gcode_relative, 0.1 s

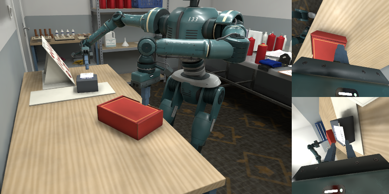R 325 -562 121, 50 74 -45, -25 -37 -89, 30. L 541 139 161, 2 -1 -100, 100 3 2, 0. Base. Camera 1114 659 517, -68 -61 -40, -67 74 1

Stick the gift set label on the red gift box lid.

T1 G91 G1 X2.1 Y1.3 Z-6.5 A1.1 B-0.8 C-0.3 S29.8
T2 G91 G1 X0.0 Y0.0 Z0.0 A0.0 B0.0 C0.0 S0.2
